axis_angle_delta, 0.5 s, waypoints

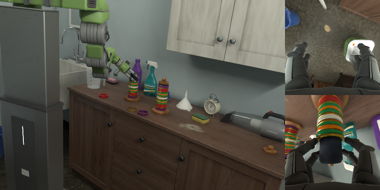R 707 -155 166, 47 -60 -65, 79 61 0, 68, tips 19 -45 147, 18 39 147, -18 32 146, -18 -33 146. L 364 478 59, 0 0 -100, 0 -100 0, 126, tips 18 74 147, 18 -74 147, -18 -74 147, -18 74 147. Base. Camera -987 -876 646, 89 34 -31, 39 -92 9

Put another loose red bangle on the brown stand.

right position: -1.6 1.7 0.3; rotation: -0.02 0.02 1.00 2.0; gripper: 9.8; thumb: 0.0 -1.6 0.0; index: 0.0 1.8 0.0; middle: 0.0 2.4 0.0; ring: 0.0 -2.4 0.0
left position: 0.0 0.0 0.0; rotation: 0.68 -0.73 0.05 0.1
base: 0.0 0.0 0.0
